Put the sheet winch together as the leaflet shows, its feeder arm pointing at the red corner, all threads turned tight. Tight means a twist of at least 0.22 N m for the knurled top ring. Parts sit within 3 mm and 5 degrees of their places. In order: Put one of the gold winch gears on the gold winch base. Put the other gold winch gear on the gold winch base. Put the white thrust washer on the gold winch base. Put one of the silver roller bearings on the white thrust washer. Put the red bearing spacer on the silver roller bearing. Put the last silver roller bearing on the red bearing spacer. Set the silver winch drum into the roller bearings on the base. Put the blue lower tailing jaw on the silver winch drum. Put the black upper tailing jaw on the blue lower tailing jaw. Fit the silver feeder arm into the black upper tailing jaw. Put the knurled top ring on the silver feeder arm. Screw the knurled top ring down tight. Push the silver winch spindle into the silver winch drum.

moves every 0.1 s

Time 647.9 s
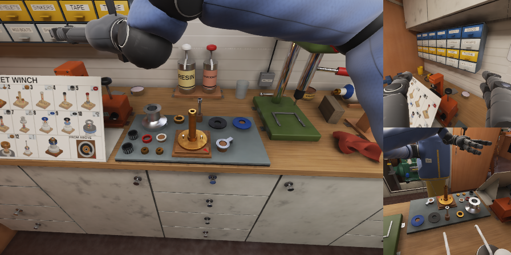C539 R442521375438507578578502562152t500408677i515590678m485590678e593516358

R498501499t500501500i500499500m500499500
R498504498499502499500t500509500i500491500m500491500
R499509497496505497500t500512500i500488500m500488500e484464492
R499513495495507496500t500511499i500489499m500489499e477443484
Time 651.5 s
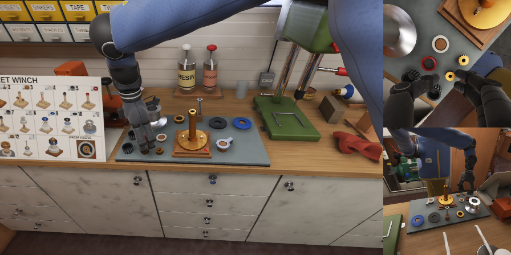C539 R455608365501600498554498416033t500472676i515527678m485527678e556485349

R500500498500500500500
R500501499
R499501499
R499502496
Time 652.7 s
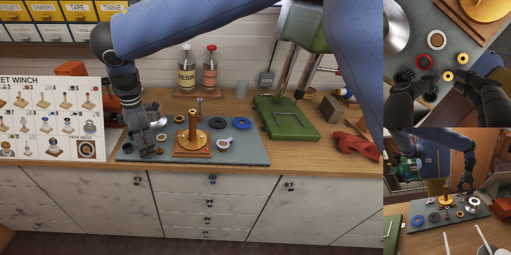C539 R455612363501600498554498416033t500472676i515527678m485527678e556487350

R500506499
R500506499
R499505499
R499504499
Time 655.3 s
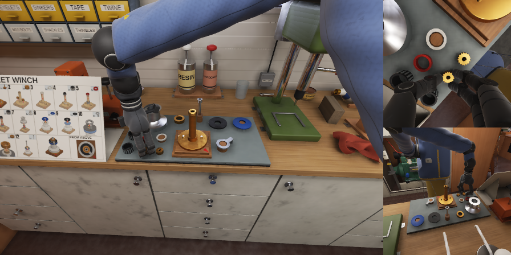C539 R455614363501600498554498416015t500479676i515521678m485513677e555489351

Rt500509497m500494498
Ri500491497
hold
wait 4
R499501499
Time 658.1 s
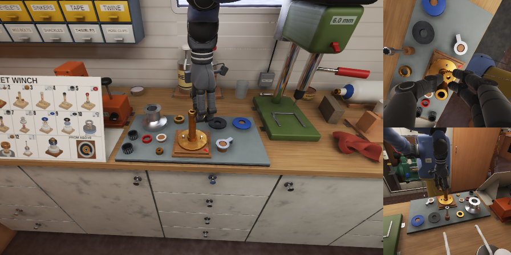C539 R507586373501600497532497405014t500480676i515520678m485513677e602470329

R499518498501501500500
R499509498
R499504499e499500500
hold
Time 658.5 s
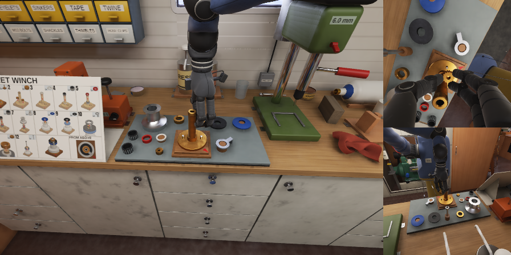C539 R507589373501600498531498405014t500480676i515520678m485513677e603472331

hold
hold
R500509499
R500517500
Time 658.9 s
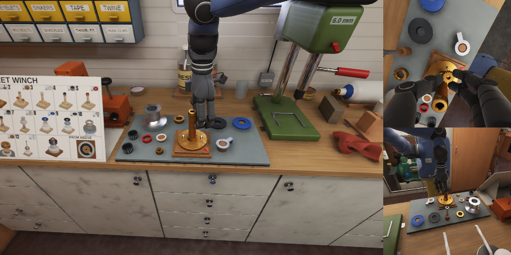C539 R507592373501600498531498405014t500480676i515520678m485513677e603473332

R500522501
R500523500
R499520500
R499515499
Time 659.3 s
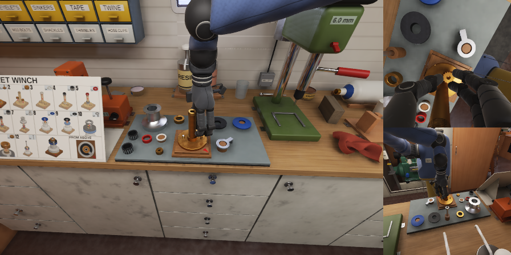C539 R507601374501600498531498405014t500480676i515520678m485513677e603478336

R499509499
Ri500487495
hold
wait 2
R499501499
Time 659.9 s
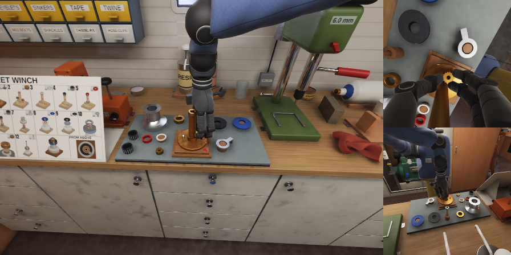C539 R507602374501600498531498405014t500480676i515520678m485513677e603480337

R499502499
R499504499e498499500
R499505499
R499505499
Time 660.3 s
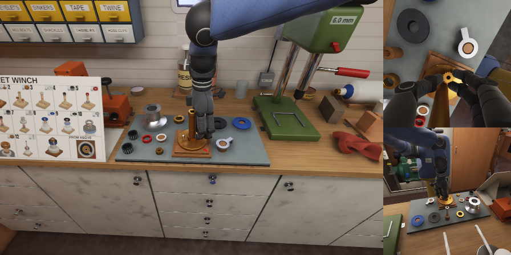C539 R507604374501600498531498405014t500480676i515520678m485513677e602480337

R499504500
hold
R499501499
hold
hold
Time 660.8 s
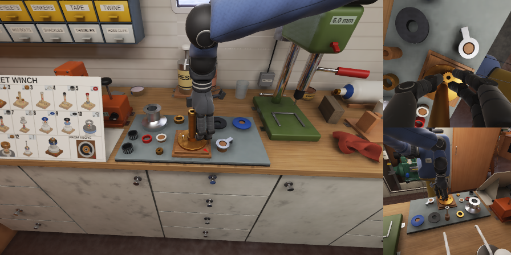C539 R507605374501600498531498405014t500480676i515520678m485513677e603480337

R499505499
R499508499
R499507500
hold
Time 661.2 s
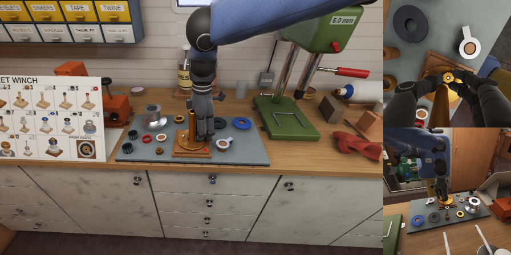C539 R507607374500600498531498405014t500480676i515520678m485514677e603482338

R498502499
hold
Rt500509497i500490497m500493498
R499500499t500503499i500497499m500498499
Rt500499500i500501500m500501500
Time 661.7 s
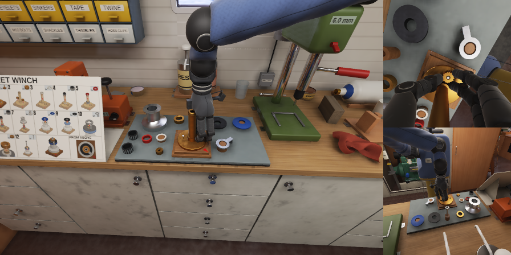C539 R507607374500600498531498405016t500479676i515521678m485514678e603482338

R498500499t500498500i500502500m500502500
Rt500497500i500503500m500503500
Rt500496500i500504500m500504500
Rt500494500i500506500m500512500
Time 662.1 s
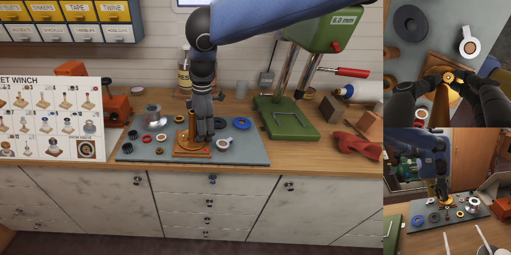C539 R507607374501600498531498405024t500475676i515525678m485518678e602482338

R499499499t500496500i500504500m500510500
R499488499500501500500i500501500
R499474499500503500500
R500461499500507500500
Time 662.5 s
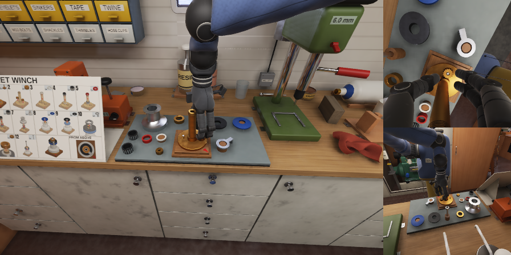C539 R507601373500600498529498404032t500472676i515527678m485527678e603479336

R499452499500510500500e500475481
R498448499500512499500
R496449498499512499500
R486459496499511500500e488478486
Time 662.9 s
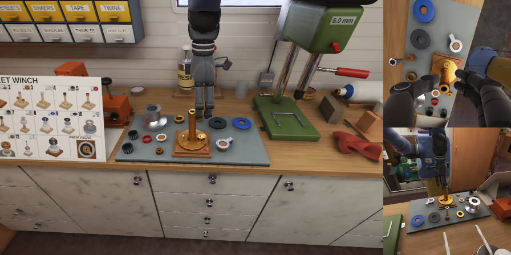C539 R507578373500600498512498401032t500472676i515527678m485527678e604468328

R475473493500510500500e475473486
R462491489500510499500e467483497
R454507487500512500500e466500512
R453522487500512500500e468512522
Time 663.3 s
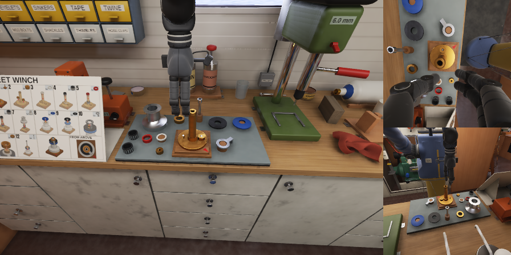C539 R492573370500600498495498400032t500472676i515527678m485527678e591461327

R457530487500512500500e470518525
R461537488500512501500e473523527
R466542489500512501500e476527527
R473546491500512501500e479530526
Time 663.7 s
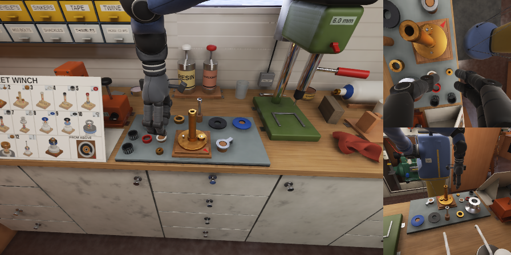C539 R475588364500600498477498403032t500472676i515527678m485527678e577471338

R480548494500512501500e484531525
R488542496500510501500
R494533497501507501500
R498518499501504501500
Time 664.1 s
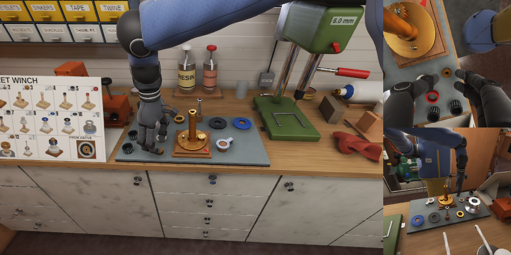C539 R469608362499600498462498408032t500472676i515527678m485527678e571483347

R499506499
hold
hold
R501507500
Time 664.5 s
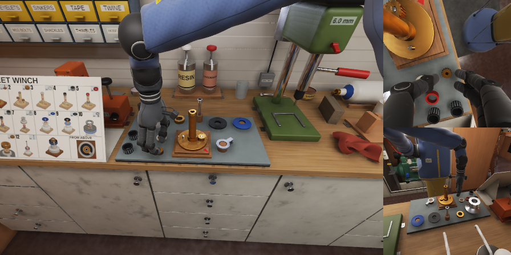C539 R469608363499600498461498408032t500472676i515527678m485527678e572484348

R503515501t500504500i500495500m500496500
R502517501t500505500
R500514500i500495500m500496500
R500508499t500505500i500495500m500496500
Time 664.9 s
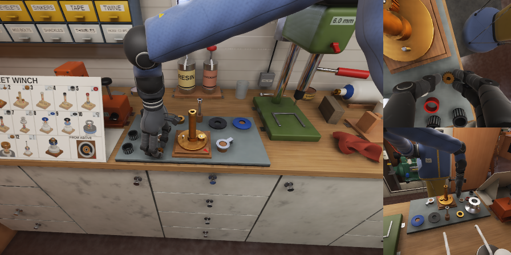C539 R470615363499600498461498408023t500477676i515522678m485523678e572488350

Rt500505500i500495500m500496500
Ri500495500m500496500
Rt500499500i500494500m500496500
R499502499t500503499i500497499m500498500
Rt500509497i500494497m500495498
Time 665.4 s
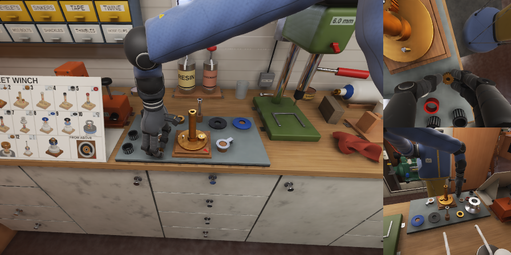C539 R470615363499600498461498408017t500479676i515517679m485520678e572488350

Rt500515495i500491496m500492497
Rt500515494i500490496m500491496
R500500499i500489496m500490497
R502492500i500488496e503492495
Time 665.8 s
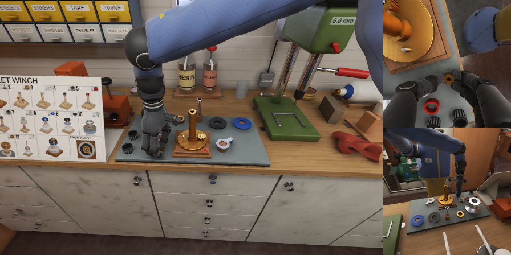C539 R470615363499600498461498408014t500482676i515517678m485519678e572488350

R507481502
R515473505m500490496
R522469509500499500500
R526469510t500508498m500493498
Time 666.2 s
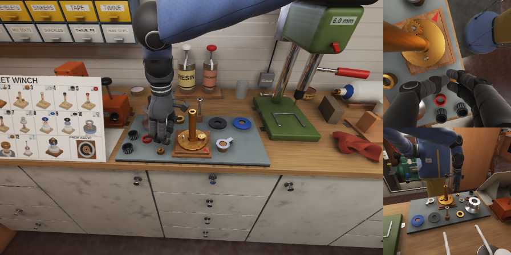C539 R478602367498600498462498408000t500493671i515507675m485510674e579481345

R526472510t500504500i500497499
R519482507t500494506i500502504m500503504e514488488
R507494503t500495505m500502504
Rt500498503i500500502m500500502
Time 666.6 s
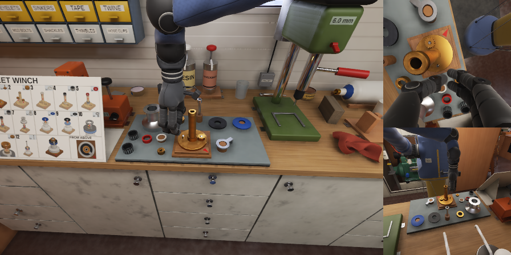C539 R485595369498600498462498408000t500490676i515509678m485512678e587476340

Rt500502501i500498500m500496501
Rt500502499m500498499
Ri500498499m500499499
Rt500495500i500505500m500505500
Rt500485501i500514500m500514501
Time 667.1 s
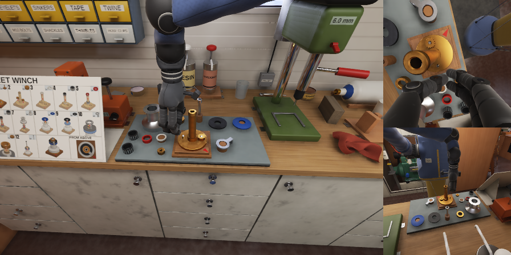C539 R485595369499600498462498408000t500490676i515508678m485510677e586476340

Rt500481501i500519501m500517501
Ri500515500
Rm500507500
hold
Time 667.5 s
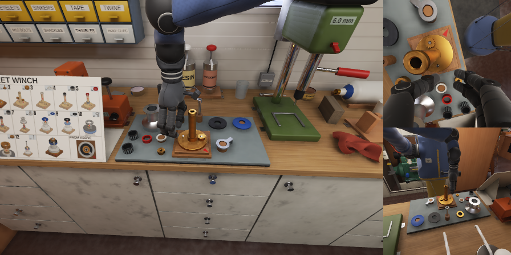C539 R485595369499600498462498408031t500472677i515526678m485526678e586476340

Ri500501500
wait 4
R498500499
hold
hold
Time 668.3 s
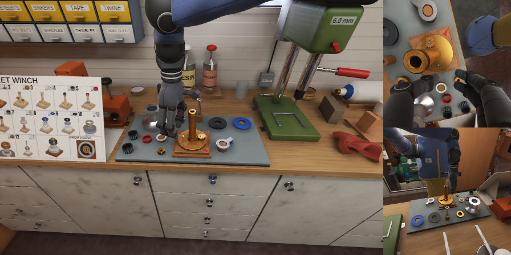C539 R485595369499600498462498408033t500472677i515527678m485527678e586476340

R491503496
R482507492500501500500
R475517489
R472525487500501500500
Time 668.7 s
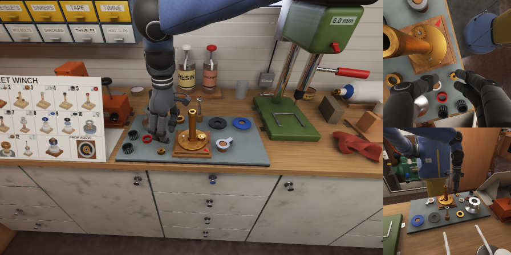C539 R477600366499600498461498408033t500472677i515527678m485527678e581478343

R476526488500501500500
R484522492500501500500e483510509
R492513496500501500500e491505504
Re498503502
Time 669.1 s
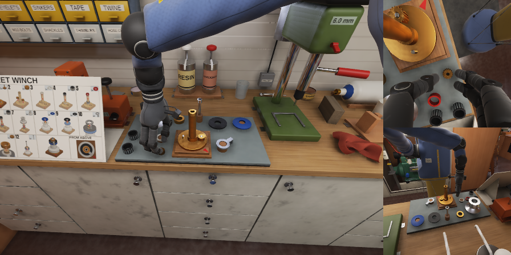C539 R471608363500600498459498409033t500472677i515527678m485527678e573483347

hold
hold
R500508499
R500515499t500505500i500496500m500495500
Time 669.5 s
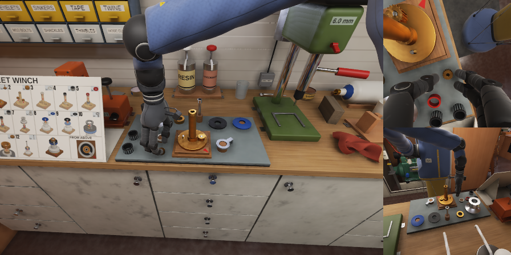C539 R471610363499600498460498409032t500472677i515527678m485527678e573484348

R500517499
R500515500t500505500i500496500m500495500
Rt500505500i500496500m500494500
R499503499t500505500i500496500m500495500
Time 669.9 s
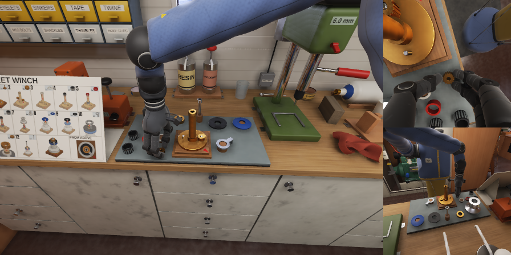C539 R471614363499600498459498409020t500478677i515522678m485520678e572488350

Rt500505500i500496500m500494500
Rt500501500i500495500m500499500
Rt500503499i500498500m500497499
Rt500509497i500495498m500493497
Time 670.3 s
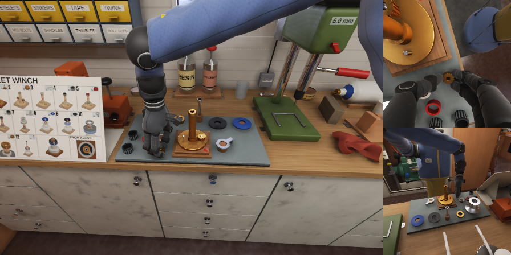C539 R471614363499600498459498409017t500479677i515520678m485518679e572488350

R499502499t500514494i500491496m500489495
Rt500515494i500490496m500489496
R500500499t500515494i500490496m500489496
R502492500t500514495
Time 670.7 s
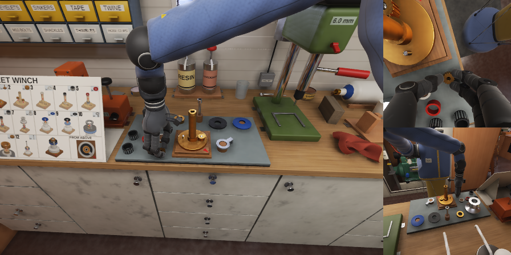C539 R472614363499600498460498409014t500481676i515519678m485517678e573488350

R506482502
R513473505500499500500i500489496e515482487
R520469508e520479484
R524468510500499500500e523481483
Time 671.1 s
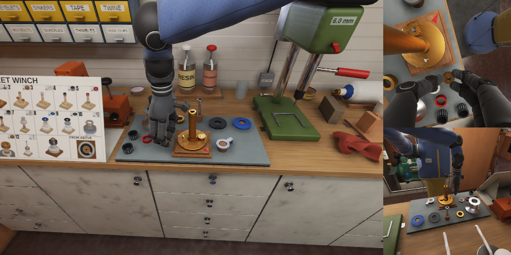C539 R479602366499600498460498408014t500481676i515519678m485517678e579481344

R524472511500498500500
R520480510
R515489507
R507499503
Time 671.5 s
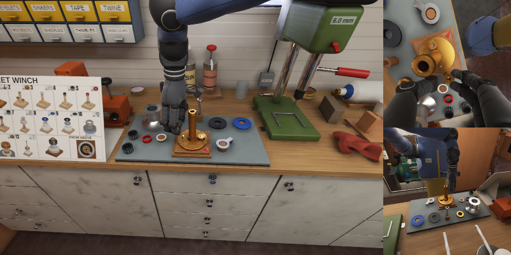C539 R487594371498600498462498408014t500481676i515519678m485517678e588476339

R501504500
R499505499
hold
R499501499
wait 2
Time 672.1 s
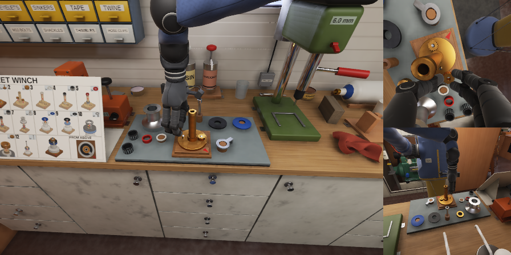C539 R487595371499600498462498408014t500481676i515519678m485517678e588477340

R504506505
R509512511
R508516510
R505516506
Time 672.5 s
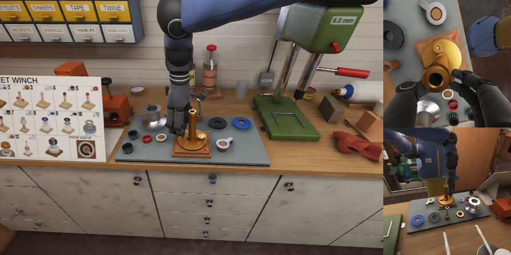C539 R490600374499600498462498408014t500481676i515519678m485517678e590480341

R502510502
R499503500
hold
hold
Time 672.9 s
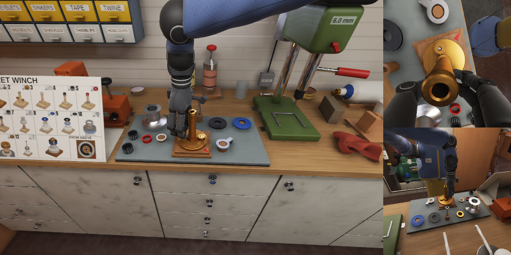C539 R491602375499600498462498408014t500481676i515519678m485517678e590481342

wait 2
R499501499
R499503499e497498500
R499505499e497499500
R499505499e499503502
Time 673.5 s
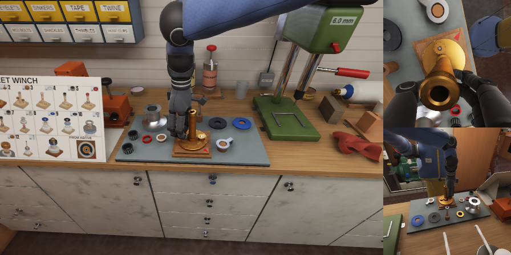C539 R491604375499600498462498408014t500481676i515519678m485517678e590481342

R499506499
hold
hold
hold
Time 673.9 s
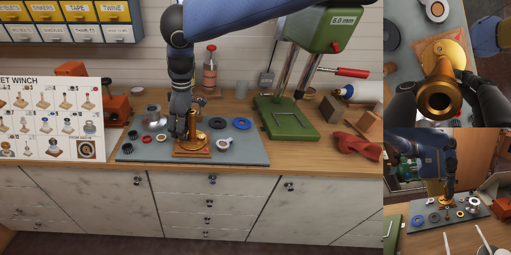C539 R491605375499600498462498408014t500481676i515519677m485516678e590482343

R499504499
R499508499
R498507499
Rm500491497
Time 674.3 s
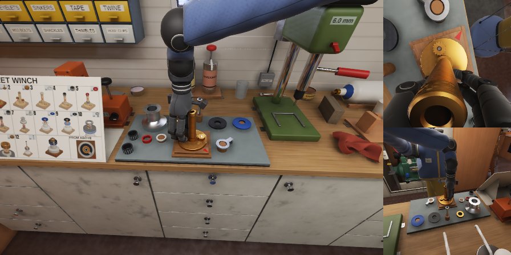C539 R491607375499600498462498408014t500481676i515519677m485516678e590483343

hold
hold
R498500499t500507497i500494498m500495498
R498499499t500499500i500499500m500499500
Rt500499500i500502500m500501500
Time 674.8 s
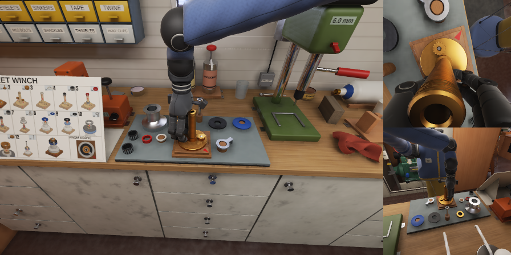C539 R491607375499600498462498407016t500479677i515519678m485517678e590483343

Rt500498500i500503500m500503500
R499500500t500497500i500504500m500504500
Rt500492500i500508500m500509500
Rt500487500i500514500m500514500
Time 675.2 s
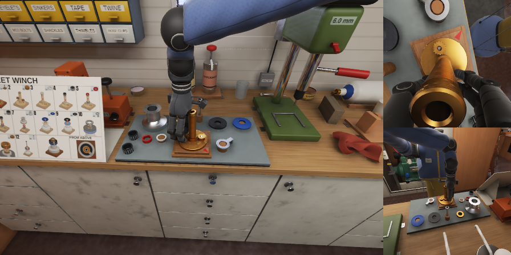C539 R491607375499600498462498408029t500473677i515526678m485523678e590483343

Ri500510500m500512500
R498495499m500508500
R498487499500499500500i500501500
R490485501500497499500
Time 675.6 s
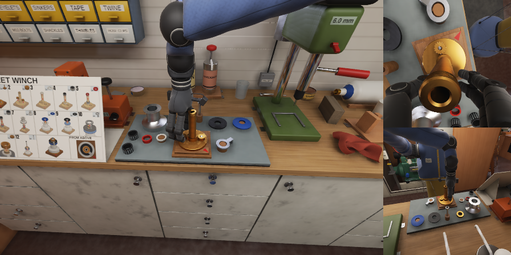C539 R491604375499600498463498407046t500465677i515534678m485533678e590482342

R478492504500495499500
R465501507500492500500e466498506
R457508509500490500500
R458512508500490500500
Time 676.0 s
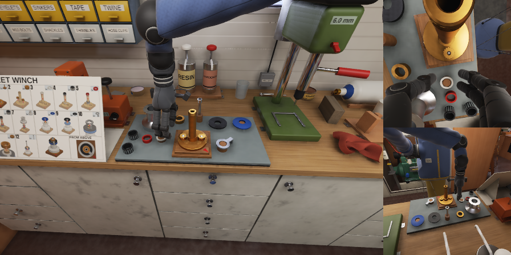C539 R475604379500600497475497403046t500465677i515534678m485534678e576480345

R468514506501492500500
R482512503501495500500
R493506500
hold
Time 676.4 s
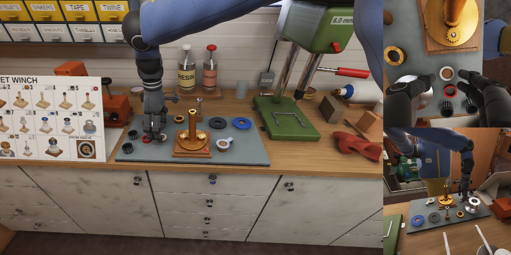C539 R468607380500600498482498402046t500465677i515534678m485534678e566483348

hold
hold
R500509500
R501516501t500504500i500496500m500496500
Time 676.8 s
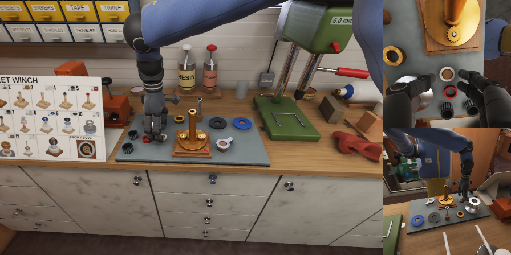C539 R469610380500600498481498402046t500465677i515534678m485534678e566484348

R501518501t500505500i500495500m500495500
R500515500t500505500e500506504
R500509498t500505500i500495500m500495500
Rt500505500i500495500m500495500
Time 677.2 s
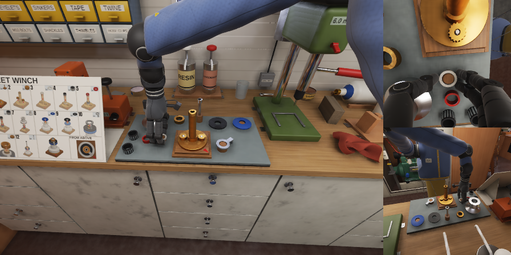C539 R469615381500600498481498402036t500470677i515529678m485529678e566487350

R499502499t500505500i500495500m500495500
Rt500500499i500501500m500495500
Rt500505498i500497499m500497499
Rt500511497i500492498m500493498
Rt500516495i500488496m500490496
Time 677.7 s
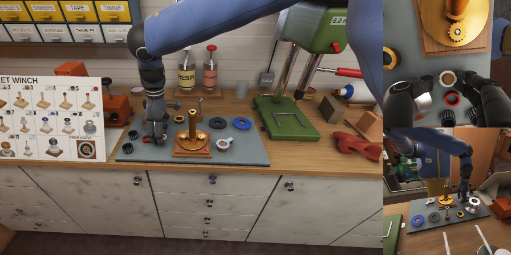C539 R469615381500600498481498402032t500472676i515527678m485526678e566487350

Ri500489497
R500499498500499500500i500489497m500489497
R500489498
R501477499t500514496
